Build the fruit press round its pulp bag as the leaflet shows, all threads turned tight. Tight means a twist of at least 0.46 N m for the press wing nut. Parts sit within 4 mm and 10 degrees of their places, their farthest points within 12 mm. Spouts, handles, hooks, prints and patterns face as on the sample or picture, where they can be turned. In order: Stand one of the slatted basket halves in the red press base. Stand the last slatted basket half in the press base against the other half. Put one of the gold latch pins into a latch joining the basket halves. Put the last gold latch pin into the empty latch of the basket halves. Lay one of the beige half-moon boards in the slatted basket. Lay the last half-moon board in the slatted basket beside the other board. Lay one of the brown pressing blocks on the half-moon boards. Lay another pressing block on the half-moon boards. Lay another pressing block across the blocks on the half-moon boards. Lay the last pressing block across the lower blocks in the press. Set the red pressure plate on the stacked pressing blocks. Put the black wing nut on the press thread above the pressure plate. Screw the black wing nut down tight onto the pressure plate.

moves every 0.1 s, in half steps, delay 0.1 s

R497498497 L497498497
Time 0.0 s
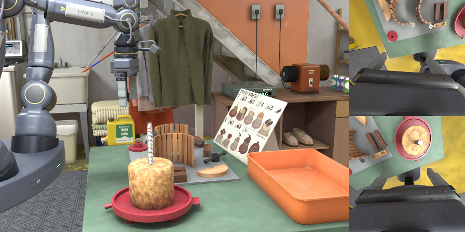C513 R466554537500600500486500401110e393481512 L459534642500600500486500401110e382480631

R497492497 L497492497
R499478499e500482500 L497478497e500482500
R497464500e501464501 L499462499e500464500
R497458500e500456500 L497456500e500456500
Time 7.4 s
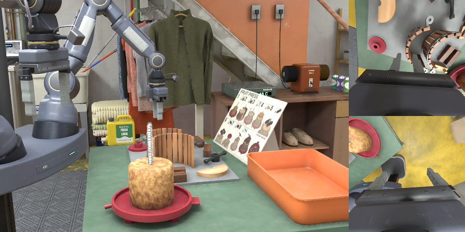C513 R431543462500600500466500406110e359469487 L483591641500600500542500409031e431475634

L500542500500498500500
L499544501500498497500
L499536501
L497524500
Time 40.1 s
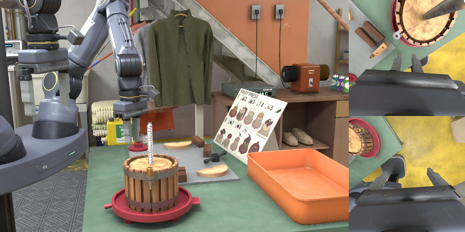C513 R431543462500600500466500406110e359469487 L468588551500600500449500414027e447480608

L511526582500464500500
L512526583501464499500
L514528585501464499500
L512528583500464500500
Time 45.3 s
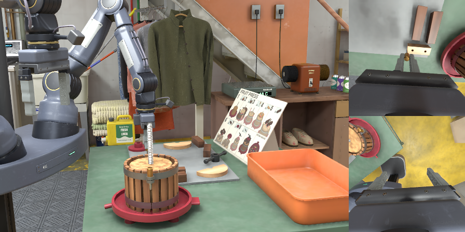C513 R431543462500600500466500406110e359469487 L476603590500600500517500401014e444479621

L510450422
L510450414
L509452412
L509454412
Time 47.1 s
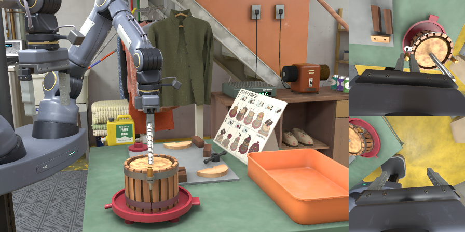C513 R431543462500600500466500406110e359469487 L481582547500600500517500401014e447480603

hold
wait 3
L500508500
L500518497
L500520500
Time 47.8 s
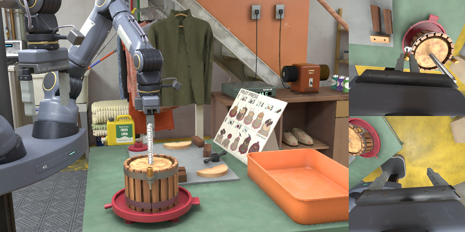C513 R431543462500600500466500406110e359469487 L481584547500600500517500401014e448481602

L499516501
L497516503
L497514503
L499508501
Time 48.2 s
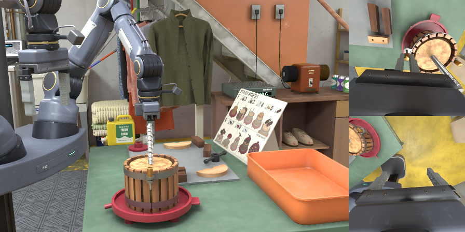C513 R431543462500600500466500406110e359469487 L481588547500600500517500401014e450482601

hold
hold
hold
L499514501
L499528501499500501500
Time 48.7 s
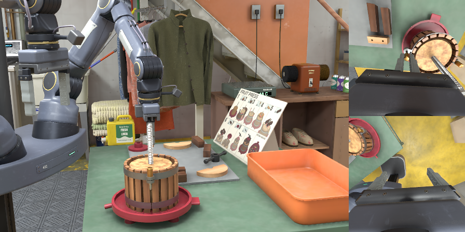C513 R431543462500600500466500406110e359469487 L481589547500600500517500401014e450482600

L497530503e518516496
L497522503500500500513
L499510501
hold
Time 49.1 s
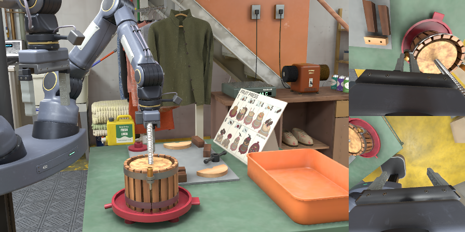C513 R432543462500600500466500406110e359469487 L481595547500600500517500401014e453485599

L499500501
hold
hold
hold
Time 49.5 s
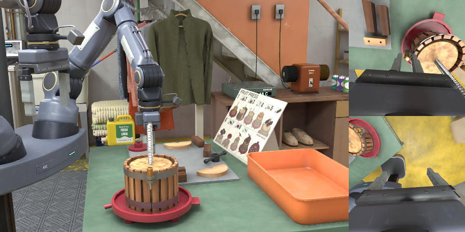C513 R431543462500600500466500406110e359469487 L481595547500600500517500401027e453485599

hold
L499478501
L500458506
L506456520499498499500
L514466542
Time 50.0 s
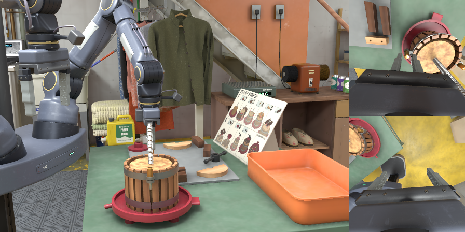C513 R431543462500600500466500406110e359469487 L482589548500600500517500402027e450482602

L521484569501498499500
L527498589
L524508600500500497500
L517514602500498497500
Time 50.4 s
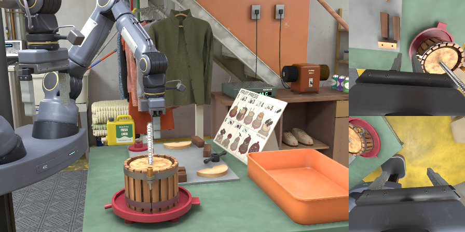C513 R431543462500600500466500406110e359469487 L487587564501600500519500402027e447479613

L512520603
L511522599500498497540
L508524602500498497540
L507524603503498497540
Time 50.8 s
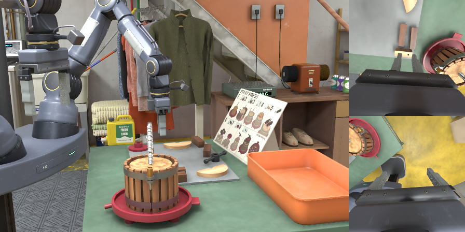C513 R431543462500600500466500406110e359469487 L490592589503600500520499402027e443479623

L508524599503500497540
L508524599500500497540
L507526600500498497540e496510541
L507526600501498499530
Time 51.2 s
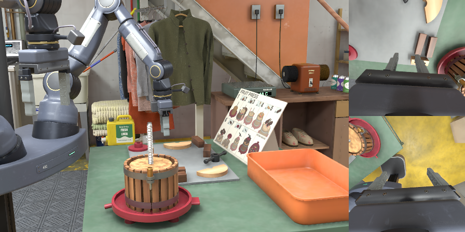C513 R431543462500600500466500406110e359469487 L492598611505600500521499402067e442480631

L507524600501498499500
L507524600501498499500
L507524600501498496500
L507524598
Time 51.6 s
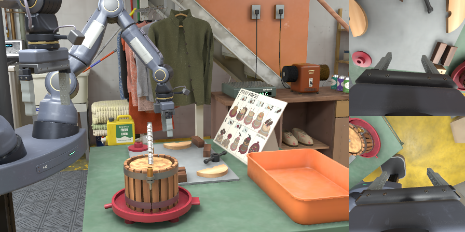C513 R432543462500600500466500406110e359469487 L494604633506600501522500402083e442483639

L507524598
L508526602501498499500
L508526599501498496500
L507526600501498496500
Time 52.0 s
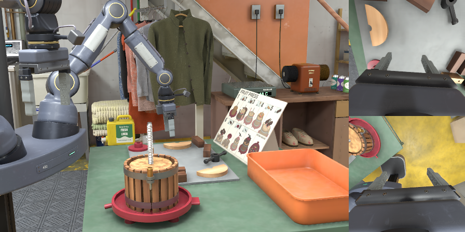C513 R432543462500600500466500406110e359469487 L496609652507600502523500403083e443489647

L507528595
L505530585501498499500
L503528559
L501522533
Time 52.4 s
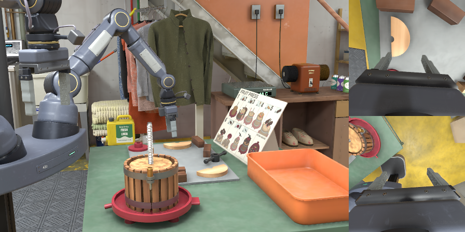C513 R432543462500600500466500406110e359469487 L497615672509600502524500403083e445497656

L500512514
hold
L497498500
hold
hold
